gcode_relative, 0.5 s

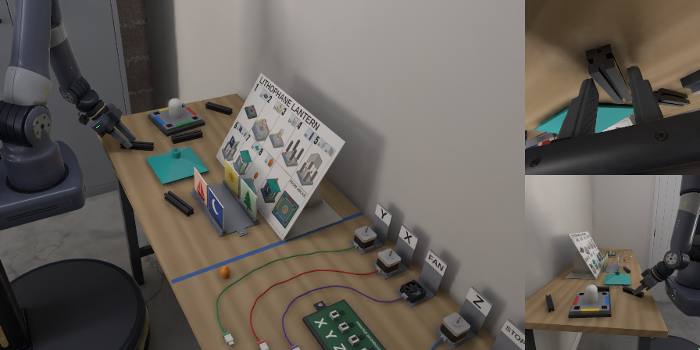R 344 91 25, 55 -35 -76, 54 84 0, 31. Base. Camera 71 -1211 850, 41 69 -59, 88 -48 5

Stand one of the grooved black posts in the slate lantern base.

G91 G1 X4.4 Y-2.6 Z-6.4 A0.0 B0.2 C-0.1 S8.8
